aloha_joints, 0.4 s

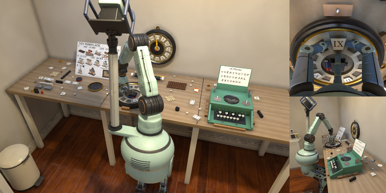R joints -42 25 110 -9 35 78, 323 328 819, 1 6 -100, 87 -49 -2, 43, tips 0 -31 147, 28 18 147, -20 12 145. Torso joints 183. Base. Camera -1026 -259 1858, 77 23 -60, 27 -96 -2
[-0.737, 0.435, 1.914, -0.155, 0.609, 1.365, 0.30, 0.000, -0.031, 0.147, 0.028, 0.018, 0.147, -0.020, 0.012, 0.145, 0.183, 0.000, 0.000, 0.000]

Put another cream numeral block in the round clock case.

[-0.740, 0.423, 1.913, -0.153, 0.622, 1.365, 0.33, 0.000, -0.034, 0.147, 0.029, 0.017, 0.147, -0.029, 0.017, 0.147, 0.183, 0.000, 0.000, 0.000]
